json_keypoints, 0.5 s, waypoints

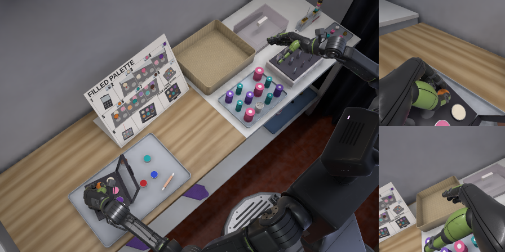R 505 -305 295, 41 75 -52, 86 -51 -7, 96, tips 15 -12 123, 21 106 124, 4 106 125, -13 107 122, -28 104 102. L 617 526 46, 54 -43 -72, -63 -78 0, 2, tips 15 -34 125, 16 -59 126, 7 -44 74, -10 -40 66, -21 -39 60. Base. Camera 72 558 1378, 33 -32 -89, -67 -74 1
{"right": {"points": [455.5, -394.8, 357.2, 454.8, -275.0, 298.6, 554.2, -334.4, 290.9], "thumb": [14.9, -12.0, 123.1], "index": [21.1, 105.6, 124.2], "middle": [3.9, 106.3, 125.3], "ring": [-12.6, 106.7, 121.6], "little": [-28.2, 104.4, 102.2]}, "left": {"points": [551.9, 577.7, 132.6, 610.3, 517.2, 46.3, 624.1, 534.5, 46.4], "thumb": [15.4, -34.2, 124.7], "index": [16.1, -58.8, 125.8], "middle": [6.5, -44.0, 74.3], "ring": [-9.5, -40.3, 66.1], "little": [-20.9, -39.3, 59.6]}, "base": [0.0, 0.0, 0.000]}

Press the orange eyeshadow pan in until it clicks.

{"left": {"points": [551.1, 577.8, 121.6, 610.1, 518.1, 35.3, 622.6, 533.7, 35.3], "thumb": [15.7, -41.5, 123.8], "index": [17.2, -50.0, 125.1], "middle": [6.5, -44.0, 74.4], "little": [-20.7, -39.3, 59.8]}}
